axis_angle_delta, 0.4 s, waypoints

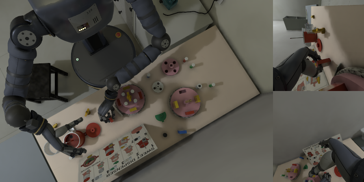R 517 -247 411, 30 79 -54, 87 -45 -18, 96, tips 15 -12 123, 21 106 124, 4 106 125, -13 107 122, -28 104 102. L 497 -160 47, 74 -5 -67, 8 100 0, 12, tips 15 -34 123, 24 -61 125, 6 -62 124, -10 -40 64, -21 -39 58. Camera 571 -38 1201, -11 7 -99, 53 85 0

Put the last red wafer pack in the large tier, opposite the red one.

right position: 0.0 0.0 0.0
left position: 0.0 0.0 1.6; gripper: 0.0; thumb: 0.1 -0.9 -0.2; index: -0.1 0.6 -0.1; middle: 0.0 0.5 -0.1; ring: 0.0 0.0 -0.4; little: 0.0 -0.1 -0.4
